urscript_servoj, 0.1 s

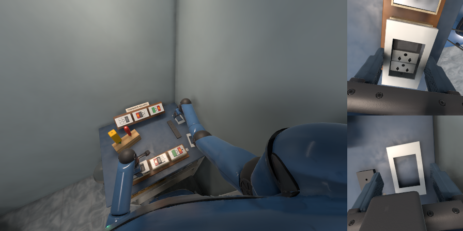R joints 5 36 51 7 -68 -20, 711 -251 60, 34 8 -94, 22 -97 0, 86. L joints -17 -10 120 0 -109 117, 352 132 79, 0 0 -100, -99 -17 0, 70. Torso joints 750. Base. Camera 103 -22 850, 60 -18 -78, -28 -96 0
servoj([0.0950, 0.6263, 0.8977, 0.1207, -1.1890, -0.3449]) # right
rq_move(23) # right
servoj([-0.2987, -0.1774, 2.0911, 0.0009, -1.9108, 2.0385]) # left
rq_move(65) # left
set_torso([0.750])
set_base([0.000, 0.000, 0.0000])

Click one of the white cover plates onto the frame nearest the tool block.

servoj([0.0951, 0.6268, 0.8966, 0.1208, -1.1885, -0.3451]) # right
servoj([-0.2988, -0.1817, 2.0686, 0.0011, -1.8836, 2.0387]) # left
rq_move(90) # left
